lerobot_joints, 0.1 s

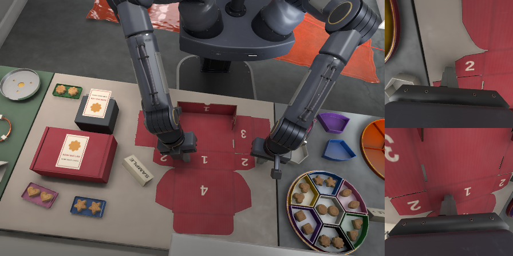R joints 20 54 18 77 -20 43 4, 598 -207 16, 15 33 -93, 2 94 34, 0. L joints -12 69 7 59 -30 62 16, 605 43 12, 0 0 -100, -26 -97 0, 0. Torso joints 383. Base. Camera 860 -251 811, -42 7 -90, 2 100 7
{"right_j1.pos": 20.2, "right_j2.pos": 54.0, "right_j3.pos": 18.3, "right_j4.pos": 77.0, "right_j5.pos": -19.9, "right_j6.pos": 43.0, "right_j7.pos": 4.5, "right_grip.pos": 0, "left_j1.pos": -11.6, "left_j2.pos": 68.6, "left_j3.pos": 7.0, "left_j4.pos": 58.9, "left_j5.pos": -29.8, "left_j6.pos": 61.6, "left_j7.pos": 16.0, "left_grip.pos": 0, "t1.pos": 383.1, "forward.pos": 0.0, "left.pos": 0.0, "turn_left.pos": 0.0}

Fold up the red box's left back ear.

{"right_j1.pos": 20.3, "right_j2.pos": 54.5, "right_j3.pos": 18.2, "right_j4.pos": 76.9, "right_j5.pos": -20.1, "right_j6.pos": 42.7, "right_j7.pos": 4.2, "right_grip.pos": 0, "left_j1.pos": -11.7, "left_j2.pos": 68.9, "left_j3.pos": 7.0, "left_j4.pos": 58.6, "left_j5.pos": -29.8, "left_j6.pos": 61.6, "left_j7.pos": 15.9, "left_grip.pos": 0, "t1.pos": 382.6, "forward.pos": 0.0, "left.pos": 0.1, "turn_left.pos": 0.0}
